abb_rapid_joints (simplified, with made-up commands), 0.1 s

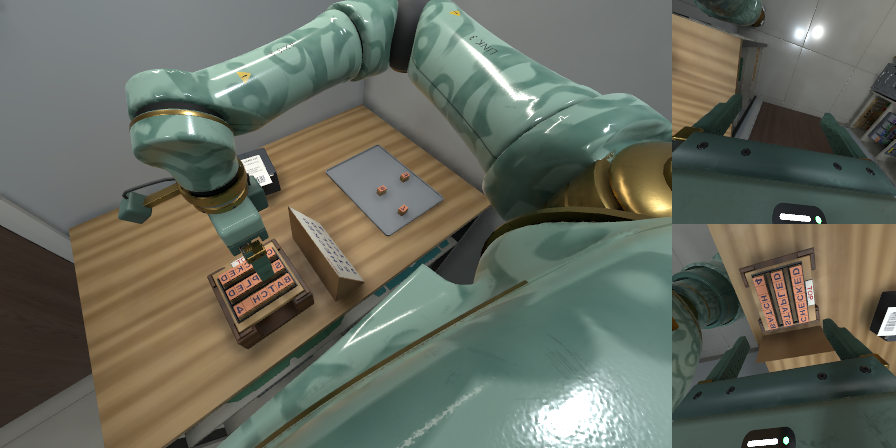R joints 101 28 -93 122 -122 105 -24, 367 -72 209, 0 1 -100, 100 -8 0, 103. L joints 23 128 -16 115 153 -92 38, 334 461 348, 0 0 -100, 0 100 0, 110. Torso joints 315. Base. Head -40 56. Camera 129 -47 559, 43 -36 -83, -65 -76 0
T_ROB_R: MoveAbsJ [101.3,27.8,-92.7,122.4,-121.7,105.5,-24.1], v10, fine, tool0;
T_ROB_R: g_MoveTo 103.1;
T_ROB_L: MoveAbsJ [22.7,128.3,-15.6,115.1,152.7,-92.5,38.3], v10, fine, tool0;
T_ROB_L: g_MoveTo 110.0;
Set_torso [315.0];
Set_base [0.0,0.0,0.0];
Set_head [-40.2,55.9];

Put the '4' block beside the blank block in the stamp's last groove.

T_ROB_R: MoveAbsJ [101.9,28.2,-92.6,121.9,-120.9,106.0,-25.3], v60, fine, tool0;
T_ROB_R: g_MoveTo 109.7;
T_ROB_L: MoveAbsJ [22.6,128.3,-15.5,115.1,152.6,-92.5,38.3], v10, fine, tool0;
